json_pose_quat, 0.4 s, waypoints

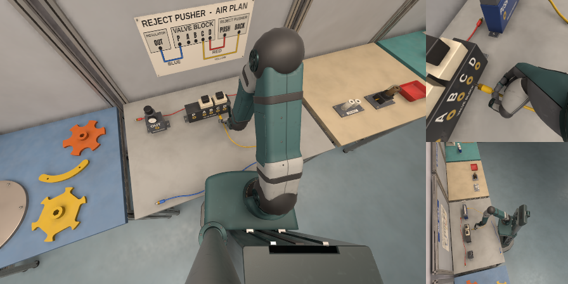R 493 125 895, 36 69 -63, 37 -73 -58, 0, tips 18 36 107, 19 51 108, 7 46 63. Base. Head 0 64. Camera 2 173 1628, 44 0 -90, 0 -100 0
{"arm": {"position": [0.493, 0.125, 0.895], "rotation": [0.352, -0.896, -0.111, -0.247], "gripper": 0.000, "thumb": [0.018, 0.036, 0.107], "index": [0.019, 0.051, 0.108], "middle": [0.007, 0.046, 0.063]}, "base": [0.000, 0.000, 0.000], "head": [0.003, 1.117]}

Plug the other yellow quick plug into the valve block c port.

{"arm": {"position": [0.507, 0.127, 0.897], "rotation": [0.351, -0.896, -0.107, -0.248], "thumb": [0.019, 0.045, 0.102], "index": [0.021, 0.042, 0.102], "middle": [0.007, 0.045, 0.062]}}
